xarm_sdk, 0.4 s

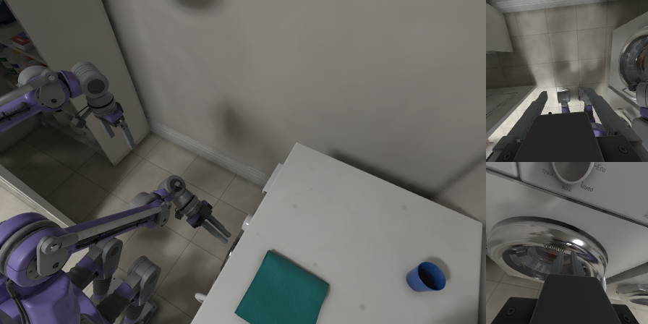R 371 -374 653, -4 -83 -56, -98 -8 19, 13. L 426 51 831, 0 0 -100, 0 -100 0, 80. Camera 123 -547 1527, 51 26 -82, 49 -87 3
right.set_servo_cartesian([370.6, -373.5, 652.9, 161.6, -54.1, -70.2])
right.set_gripper_position(140)
left.set_servo_cartesian([425.7, 51.3, 831.1, 180.0, 0.2, 0.0])
left.set_gripper_position(850)

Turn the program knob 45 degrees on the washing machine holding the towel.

right.set_servo_cartesian([389.4, -363.9, 730.0, 143.1, -70.3, -52.8])
right.set_gripper_position(776)
left.set_servo_cartesian([425.6, 51.5, 831.1, 180.0, 0.2, 0.0])
